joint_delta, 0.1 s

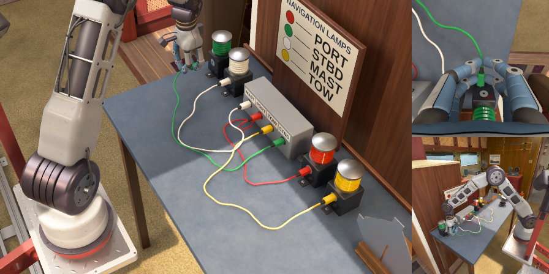R joints -35 35 94 -1 51 -58, 773 342 80, 0 -1 -100, -6 100 -1, 0, tips 18 -4 147, 18 11 147, -18 13 146, -18 -11 145. Torso joints 391. Base. Camera 238 -765 1100, 32 60 -74, 87 -48 -2

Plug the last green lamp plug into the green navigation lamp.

R506538451502505520500t500533477i500456466m500458470r500540472 B500500500
